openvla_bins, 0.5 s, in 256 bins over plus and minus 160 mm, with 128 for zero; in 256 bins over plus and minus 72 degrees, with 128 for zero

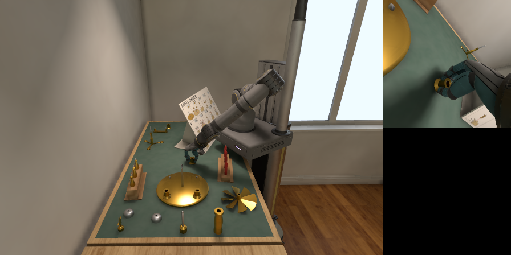R 4 163 1109, 11 84 53, -87 -19 47, 15, tips 13 25 104, 21 52 105, 5 52 105. Base. Camera 1414, -1 -92 -40

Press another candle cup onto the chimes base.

131 110 87 128 105 118 0 128 128 128 128 128 128 128 127 128 128 128 128
